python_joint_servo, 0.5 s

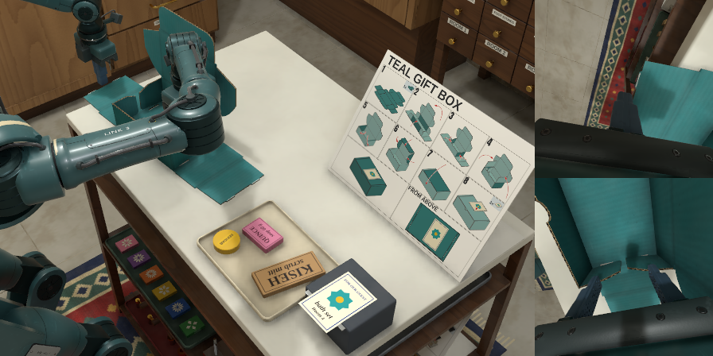R joints 93 27 -102 86 93 -79 -31, 505 -108 81, 1 0 -100, 100 0 1, 71. L joints 93 43 -115 85 95 -68 40, 512 263 15, 0 0 -100, 0 -100 0, 0. Torso joints 353. Base. Camera -211 -1088 1108, 49 52 -70, 72 -70 -1
right.servo_j([1.626, 0.467, -1.778, 1.505, 1.629, -1.387, -0.543])
right.gripper.move(0.071)
left.servo_j([1.629, 0.751, -2.004, 1.479, 1.659, -1.187, 0.699])
left.gripper.move(0.000)
torso.move(0.353)
base.move(0.000, 0.000, 0.000)

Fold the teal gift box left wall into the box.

right.servo_j([1.605, 0.459, -1.789, 1.484, 1.628, -1.378, -0.556])
right.gripper.move(0.072)
left.servo_j([1.617, 0.722, -1.997, 1.471, 1.654, -1.185, 0.722])
